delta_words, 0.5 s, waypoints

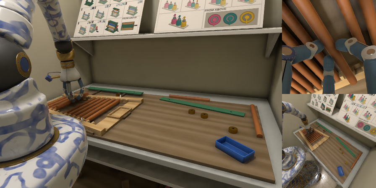R -337 286 823, 1 100 0, -7 0 100, 21, tips 0 -18 146, 17 10 147, -16 8 146. Base. Camera 1147, -2 32 95, 100 5 0

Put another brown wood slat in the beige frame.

R left 14 down 8 away 7 tipaway 0 close 15t500501499i496497498m502500499 B500500500
